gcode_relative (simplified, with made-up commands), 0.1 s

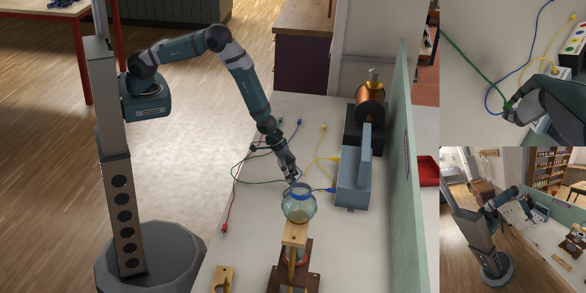R 513 -410 848, -2 -75 -66, 73 43 -52, 5, tips 15 32 124, 16 58 125, 7 45 63. Base. Camera -157 -1756 1970, 24 81 -54, 96 -29 -2

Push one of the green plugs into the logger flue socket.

G91 G1 X15.1 Y9.4 Z-2.7 A-0.6 B1.6 C3.8 S0.0
M100 (thumb) 0.0 1.7 -0.6
M100 (index) 0.0 -2.0 -1.0
